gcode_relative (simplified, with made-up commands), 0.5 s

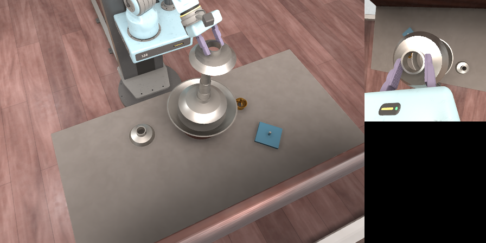R 608 41 419, 66 21 -72, 30 -95 0, 45. Base. Camera 1092 -260 991, -45 21 -87, 41 91 1

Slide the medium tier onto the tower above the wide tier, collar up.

G91 G1 X6.2 Y-14.5 Z-53.1 A0.0 B0.1 C-0.7 S32.9
